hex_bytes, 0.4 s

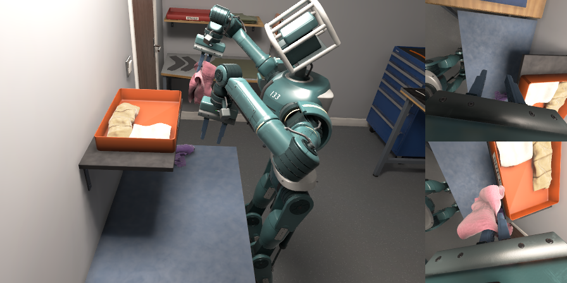R -19 441 1140, -28 96 -8, -96 -28 1, 9. L 26 528 806, -17 98 -1, -97 -17 15, 41. Base. Camera 1028, 3 56 83, 100 -6 0

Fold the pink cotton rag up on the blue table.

78D56BB248FA7F981FF33800800800800800800A18800800800
